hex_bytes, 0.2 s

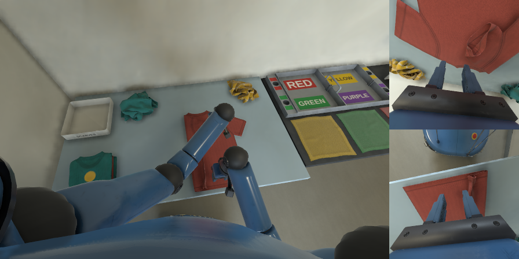R 106 742 226, -10 99 3, -98 -10 -16, 39. L 109 735 520, -2 87 48, -99 5 -14, 39. Base. Head 6 58. Camera 848, 0 85 53, 100 0 0

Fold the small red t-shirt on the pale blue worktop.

7EB80677C8107ED8108E27CD81B76C7F981C8038E1800800800800800
